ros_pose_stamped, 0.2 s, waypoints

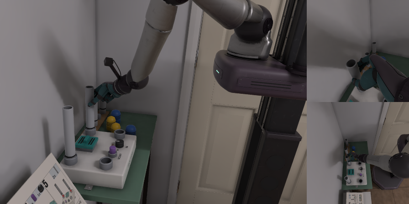R 598 -2 201, 70 20 -68, 26 -96 -1, 25, tips 15 25 124, 23 65 125, 6 65 124, -10 43 56, -22 42 51. Base. Camera 295 868 584, 7 -92 -38, -99 -10 8
pose: {position: {x: 0.5979, y: -0.0019, z: 0.2012}, orientation: {x: -0.910, y: -0.120, z: -0.393, w: 0.060}}
gripper: {position: 0.0246}
thumb: {thumb_x: 0.0150, thumb_y: 0.0251, thumb_z: 0.1239}
index: {index_x: 0.0234, index_y: 0.0648, index_z: 0.1249}
middle: {middle_x: 0.0061, middle_y: 0.0647, middle_z: 0.1244}
ring: {ring_x: -0.0099, ring_y: 0.0431, ring_z: 0.0556}
little: {little_x: -0.0219, little_y: 0.0422, little_z: 0.0506}
base: {forward: 0.0000, left: 0.0000, turn_left: 0.000}

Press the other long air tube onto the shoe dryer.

pose: {position: {x: 0.5983, y: -0.0023, z: 0.1976}, orientation: {x: -0.910, y: -0.119, z: -0.393, w: 0.060}}
gripper: {position: 0.0089}
thumb: {thumb_x: 0.0190, thumb_y: 0.0671, thumb_z: 0.1049}
index: {index_x: 0.0204, index_y: 0.0428, index_z: 0.1169}
middle: {middle_x: 0.0051, middle_y: 0.0467, middle_z: 0.1164}
ring: {ring_x: -0.0100, ring_y: 0.0434, ring_z: 0.0555}
little: {little_x: -0.0213, little_y: 0.0413, little_z: 0.0510}
base: {forward: 0.0001, left: 0.0001, turn_left: 0.000}
